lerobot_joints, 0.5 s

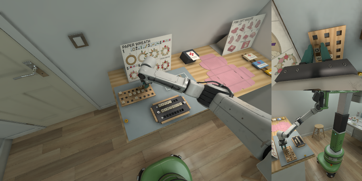R joints 49 50 -94 89 50 -86 -47, 845 -36 55, 0 -1 -100, -100 0 0, 28. Torso joints 586. Base. Head -20 61. Camera 504 172 669, 46 -17 -87, -34 -94 0
{"j1.pos": 49.1, "j2.pos": 49.9, "j3.pos": -94.3, "j4.pos": 89.0, "j5.pos": 49.7, "j6.pos": -86.4, "j7.pos": -47.0, "grip.pos": 30, "t1.pos": 586.1, "forward.pos": 0.0, "left.pos": 0.0, "turn_left.pos": 0.0, "pan.pos": -20.1, "tilt.pos": 60.9}

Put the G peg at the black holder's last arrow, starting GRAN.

{"j1.pos": 49.0, "j2.pos": 49.9, "j3.pos": -94.3, "j4.pos": 89.0, "j5.pos": 49.7, "j6.pos": -86.4, "j7.pos": -47.0, "grip.pos": 11, "t1.pos": 586.1, "forward.pos": 0.0, "left.pos": 0.0, "turn_left.pos": 0.0, "pan.pos": -19.9, "tilt.pos": 60.9}
